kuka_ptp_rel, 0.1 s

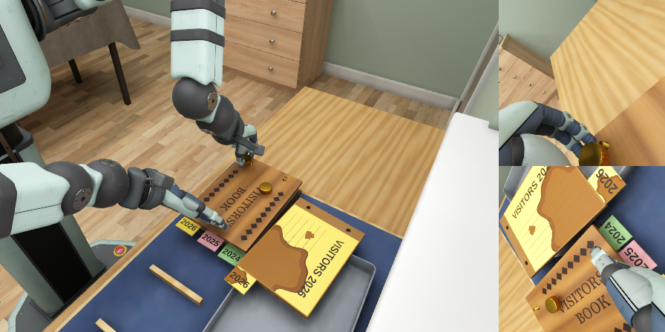R joints 93 7 57 106 7 30 82, 432 180 145, 21 98 -3, 32 -10 -94, 25, tips 46 87 62, 22 121 81, 3 128 87, -14 119 85. L joints 115 18 26 113 69 -6 89, 395 322 82, 0 0 -100, 17 -99 0, 20, tips 12 -24 104, 20 -57 105, 5 -56 105, -8 -34 48. Torso joints 732. Base. Camera 717 -154 595, -40 61 -68, 84 55 1

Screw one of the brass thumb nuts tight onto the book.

R: PTP_REL {A1 0.11, A2 0.07, A3 0.06, A4 0.14, A5 0.07, A6 0.02, A7 0.08}
R: GRIP(28.6)
L: PTP_REL {A1 -0.68, A2 0.14, A3 -0.70, A4 -4.77, A5 -0.31, A6 -7.88, A7 5.08}
L: GRIP(4.9)
